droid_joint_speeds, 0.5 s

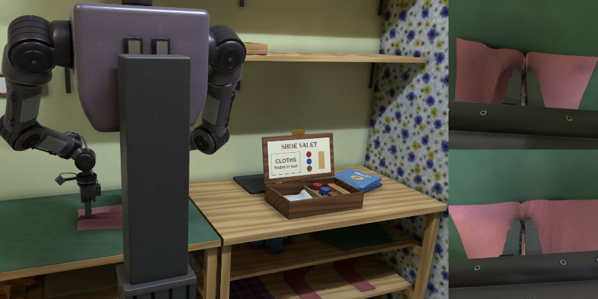R joints 24 7 -34 57 -48 -65 -12, 478 -80 13, 1 0 -100, -100 4 -1, 4. L joints 37 13 -56 51 -60 -46 7, 485 98 13, 0 0 -100, 100 -3 0, 5. Torso joints 916. Base. Camera -973 206 662, 89 -38 -27, -38 -92 4

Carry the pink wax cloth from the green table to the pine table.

[-0.19, 0.10, 0.17, 0.52, -0.24, -0.16, 0.18, 1.00, -0.09, 0.22, 0.09, 0.58, -0.18, -0.14, 0.28, 1.00, 0.001, 0.000, 0.000, 0.000]
